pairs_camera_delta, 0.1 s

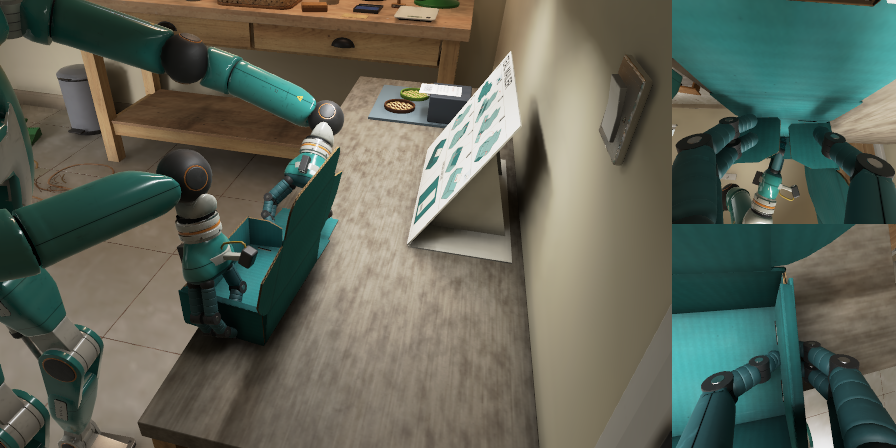R -161 151 770, 18 92 35, -37 39 -84, 3, tips 0 -10 142, 12 10 146, -12 10 145. L -85 8 960, -28 92 -27, 94 21 -26, 61, tips 0 41 146, 12 -37 146, -12 -37 147. Base. Camera 1383, 2 -82 -57

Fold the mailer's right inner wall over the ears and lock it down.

R: position x=-2 y=+5 z=+1 rotation rx=-0.1 ry=-0.3 rz=+0.5 grip=-3 thumb thumb_x=+0 thumb_y=+19 thumb_z=-10 index index_x=+0 index_y=-19 index_z=-9 middle middle_x=+0 middle_y=-17 middle_z=-8 | L: position x=+1 y=-1 z=-1 rotation rx=+2.0 ry=+0.4 rz=-0.5 grip=-1 thumb thumb_x=+0 thumb_y=-2 thumb_z=+0 index index_x=+0 index_y=-1 index_z=+0 middle middle_x=+0 middle_y=-2 middle_z=+0 | base forward=+0 left=+0 turn_left=+0.0
